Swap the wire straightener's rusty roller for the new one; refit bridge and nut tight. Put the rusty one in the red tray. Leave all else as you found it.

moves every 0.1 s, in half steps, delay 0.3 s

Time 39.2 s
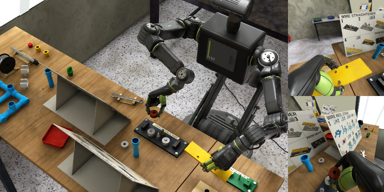C547 R503839542485584447404500528018t516523624i515568625m506545563r490541557l478542552e496792629 L561842477458585533562500578051t515485624i524419626m506419626r490457556l478459551e640844526

R425438545500466500500
R424434547500466502500
R424434547502468502500
R426436547500472502500
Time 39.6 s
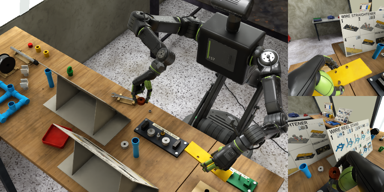C547 R486824552502584446400500498018t516523624i515568625m506545563r490542556l478542551e486792651 L561842477458585533562500578051t515485624i524419626m506419626r490457556l478459551e640844526

R428436548500472500500
R428434550500474500500
R430434548500476502500
R434436547500480502500
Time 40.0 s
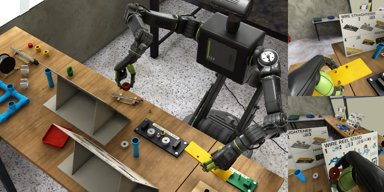C547 R472812560512585448403500478018t516523624i515568625m506545563r490542556l478542551e483794666 L561841477458585533562500578051t515485624i524419626m506419626r490457556l478459551e640844526

R439438546500482502500
R445442543500484502500
R451448538500488502500
R460456532500492502500
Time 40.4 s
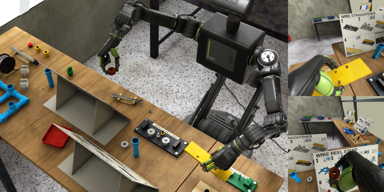C547 R455797571522585452409501460018t516523624i515568625m506545563r490542556l478542551e483794670 L561841477458585533562500578051t515485624i524419626m506419626r490457556l478459551e640844526

R469462528500494502500
R474468523500496502500
R480474518500496502500
R489484512
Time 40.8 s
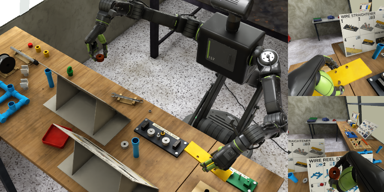C547 R446788578525585453412500453018t516523624i515568625m506545563r490542556l478542551e484791668 L561841477458585533562500578051t515485624i524419626m506419626r490457556l478459551e640844526

hold
hold
hold
hold
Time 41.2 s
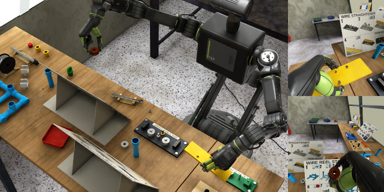C547 R442784580526585454413500451018t516523624i515568625m506545563r490542556l478542551e485789666 L561841477458585533562500578051t515485624i524419626m506419626r490457556l478459551e640844526

R503496503
R504496501
R504496501
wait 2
B500499501
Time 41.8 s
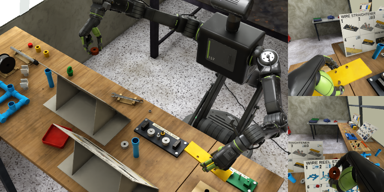C547 R442784580525585454413499451018t516523624i515568625m506545563r490542556l478542551e485789667 L561841477458585533562500578051t515485624i524419626m506419626r490457556l478459551e640844526

B499496504
Rt500514496r500501499 B496491508
B494485513
R500498508500500500500 B493479519
B491474524
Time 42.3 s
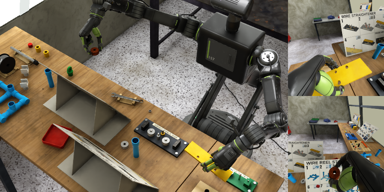C547 R443784579526585454413500450018t516523624i515568625m506545563r490542556l478542551e483789667 L562842478458585533562500579051t515485624i524419626m506419626r490457556l478459551e640844528

B489469528
R499498504 B488465532
B486460536
B485455541
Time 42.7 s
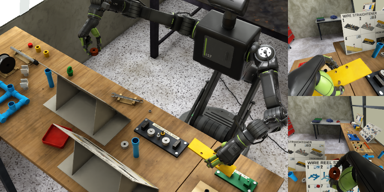C547 R441784578529585456417500444018t515523624i515568625m506545563r490543556l478542551e476789668 L568842486456585530556500583051t515485624i524419626m506419626r490457556l478459551e642844541

B484450545
B482447548
B481444551
B481441553
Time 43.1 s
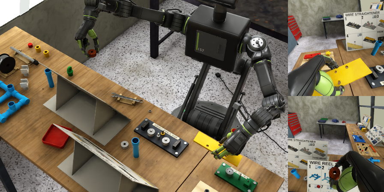C547 R439784575534585460425500434018t515523624i515568625m506545563r490543556l478542551e462789668 L576842499452585524545500589051t515485624i524419626m506419626r490457556l478459551e643844563

B480437556
B480436558
Rt502514497 B479434560
B479433561
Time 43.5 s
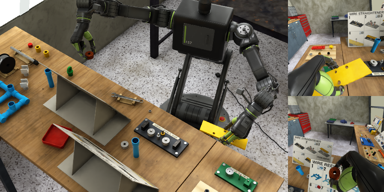C547 R437784572540585466436500423018t515523624i515568625m506545563r490543556l478542551e445789667 L584841519449585516530500595051t515485624i524419626m506419626r490457556l478459551e640844592

B478431561
B478430563
B478430563
B479431562
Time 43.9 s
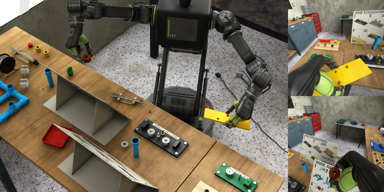C547 R435784567545585473450500414019t515523624i515568625m506545563r490543556l478542551e425789662 L589841539447585507514501599051t515485624i524419626m506419626r490457556l478459551e631844625

B479432561
B479433561
B479435559
R501496504 B480437556
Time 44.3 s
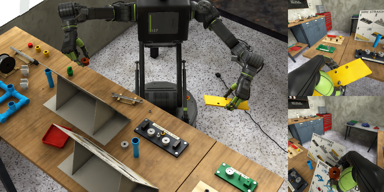C547 R433784561550585484470500405019t515523624i515568625m506545563r490543556l478542551e406789652 L590841567447585496492500600051t515485624i524419626m506419626r490457556l478459551e615844656

B480439555
B482443552
B482445550
B483450545
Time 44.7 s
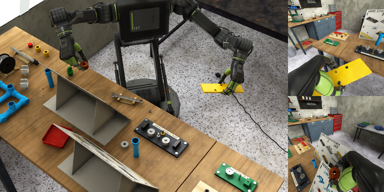C547 R433784556552585493487500401019t515523624i515568625m506545563r490543556l478542551e390789641 L587841589449585486475501597051t515485624i524419626m506419626r490457556l478459551e596844681

B484454542
B486458538
B488463534
Lt502468492i499517497m499516496 B489467530
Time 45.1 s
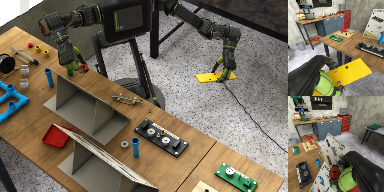C547 R434784552552585500499500400019t515523624i515568625m506545563r490543556l478542551e379789630 L582841604451585480463500593051t515485624i524419626m506419626r490457556l478459551e577844699

B490473525
B492477520
B494483516
B496488511
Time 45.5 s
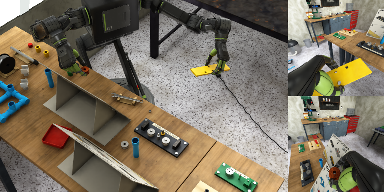C547 R435784549552585505509500400019t515523624i515568625m506545563r490543556l478542551e373789622 L577841616453585475454500589051t515485624i524419626m506419626r490457556l478459551e563844708

B498494505
hold
hold
hold
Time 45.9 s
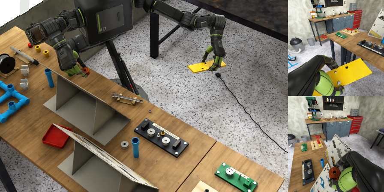C547 R435784548552585507514500401019t515523624i515568625m506545563r490543556l478542551e371789618 L574841621454585473450500587051t514485624i524420626m506419626r490457556l478459551e558844712

hold
hold
hold
hold
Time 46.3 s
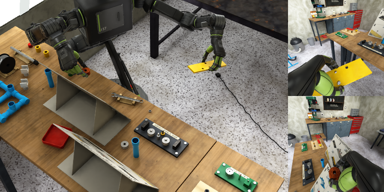C547 R436784548552585507514500401019t515523624i515568625m506545563r490543556l478542551e371789618 L575842621454585473450500587051t514485624i524420626m506419626r490457556l478459551e558844712

hold
R486500497
R473502492
R460506487
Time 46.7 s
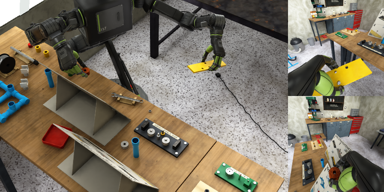C547 R435784548552585507514500401019t515523624i515568625m506545563r490543556l478542551e371789618 L575841621454585473450500587051t514485624i524420626m506419626r490457556l478459551e558844712

R452512483
R443520481500502500500
R437528480
R432536481500502500500
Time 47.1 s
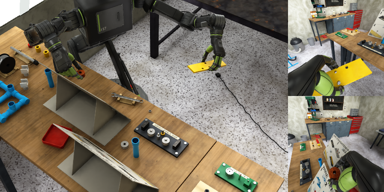C547 R428786544552585507514500401019t515523624i515568625m506545563r490543556l478542551e368791619 L575841621454585473450500587051t514485624i524420626m506419626r490457556l478459551e558844712

R432542483
R434550483
R437558486500502502500
R443564489
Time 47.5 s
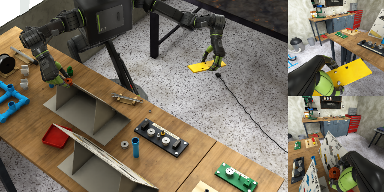C547 R412796539552585507513500401019t515523624i515568625m506545563r490543556l478542551e361796619 L574841621454585473450500587051t514485624i524420626m506419626r490457556l478459551e558844712

R446564492500502502500
R450568495
R456570496499500504500 Lt504468492
R462574498499502504500
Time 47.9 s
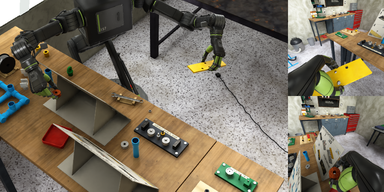C547 R401809536551586506512500401019t515523624i515568625m506545563r490543556l478542551e353805621 L574841621454585473450500587051t514485624i524420626m506419626r490457556l478459551e558844712

R467576499499502504500
R471578500499502504500
R478580499499500504500
R484580500499500506500
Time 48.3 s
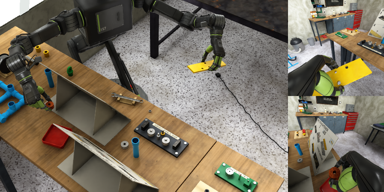C547 R391828535549587506511500401019t515523624i515568625m506545563r490543556l478542551e346812624 L574841621454585473450500587051t515485624i524420626m506419626r490457556l478459551e558844712

R490576500499502506500
R496570501499502506500e490514510
R502562500e495510505
R506550501499500504500e500508500
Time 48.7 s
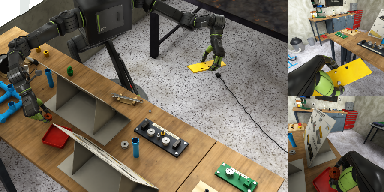C547 R388846534545589505510500401019t515523624i515568625m506545563r490543556l478542551e341818627 L574841621454585473450500587051t515485624i524420626m506419626r490457556l478459551e558844712

R508540500
R510528500499502504500
R508520502
R503508503500500502500
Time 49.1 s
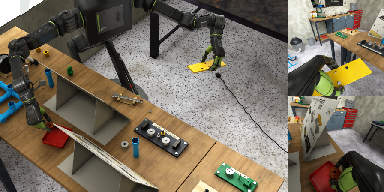C547 R389857534543590505510500401019t515523624i515568625m506545563r490543556l478542551e341820628 L574841621454585473450500587051t515485624i524420626m506419626r490457556l478459551e558844712

hold
hold
hold
hold
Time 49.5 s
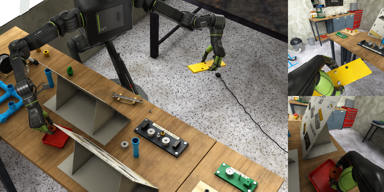C547 R390860534542591504510500400019t515523624i515568625m506545563r490543556l478542551e341821628 L574841621454585473450500587051t515485624i524420626m506419626r490457556l478459551e558844712

R502494502
hold
R502494502
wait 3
R503500503
R505504503
R505506503
R503506503
R503506503
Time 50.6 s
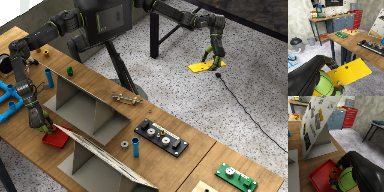C547 R390860534542591504510500400019t515523624i515568625m506545563r490543556l478542551e341821627 L574841621454585473450500587051t515485624i524420626m506419626r490457556l478459551e558844712

R505506503
R505506503
R503506503
R503506503
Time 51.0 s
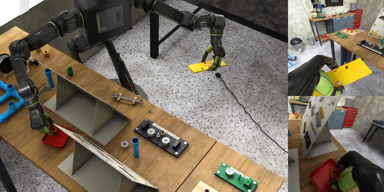C547 R391862534542591504510500400019t515523624i515568625m506545563r490543556l478542551e341821627 L574841621454585473450500587051t515485624i524420626m506419626r490457556l478459551e558844712

R503506503
R503508503
R502508502
R501506504
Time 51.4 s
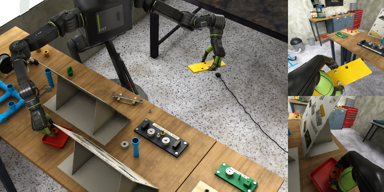C547 R392865534542591504510500400019t515523624i515568625m506545563r490543556l478542551e341822627 L574841621454585473450500587051t515485624i524420626m506419626r490457556l478459551e558844712

R501506504
R502506502
R502506502
R500506502
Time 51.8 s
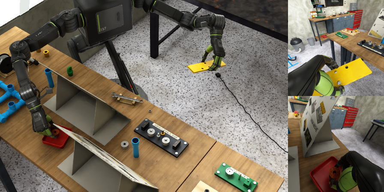C547 R392867534542591504510500400019t515523624i515568625m506545563r490543556l478542551e341823627 L574841621454585473450500587051t515485624i524420626m506419626r490457556l478459551e558844712

R500508502
R502506502
R502504502
R501502504
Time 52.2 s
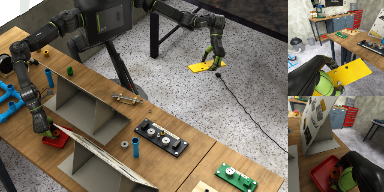C547 R392870534542591504510500400019t515523624i515568625m506545563r490543556l478542551e342823627 L574841621454585473450500587051t515485624i524420626m506419626r490457556l478459551e558844712

R499500504
R500500502
R500500502
R502500502
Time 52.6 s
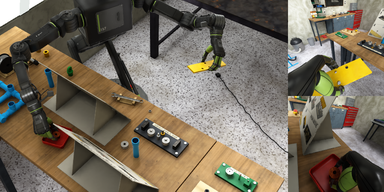C547 R392871534542591504510500401019t515523624i515568625m506545563r490543556l478542551e342824627 L574841621454585473450500587051t515485624i524420626m506419626r490457556l478459551e558844712

R501500504
R501502504
R500504502
R502496502
